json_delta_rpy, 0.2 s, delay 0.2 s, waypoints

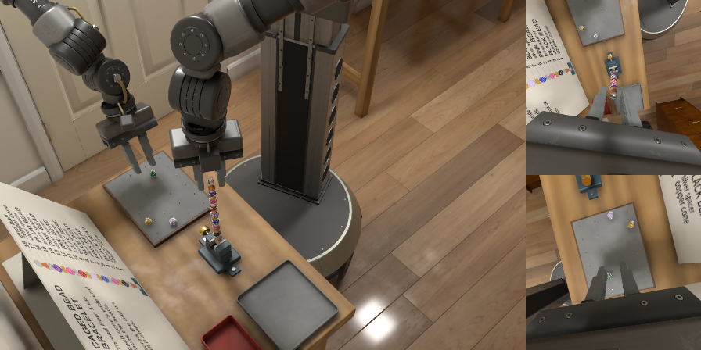R 461 -139 83, 19 36 -91, 88 -47 0, 25. L 555 86 251, 0 0 -100, -60 80 0, 25. Base. Camera 1091 430 1045, -57 -26 -78, -41 91 0

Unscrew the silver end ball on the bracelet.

{"right": {"position": {"x": -0.1, "y": 0.1, "z": 0.2}}, "left": {"position": {"x": 0.3, "y": 0.4, "z": 0.1}, "rotation": {"roll": 0.0, "pitch": -0.1, "yaw": 1.0}, "grip": 0.00}, "base": {"forward": 0.7, "left": 0.0, "turn_left": 0.0}}
